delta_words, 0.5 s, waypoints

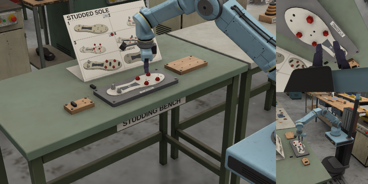R 15 632 1473, 0 100 0, 5 0 -100, 26. Base. Camera 1608, -1 45 89, 100 3 0

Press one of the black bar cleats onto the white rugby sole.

R right 0 B500527500
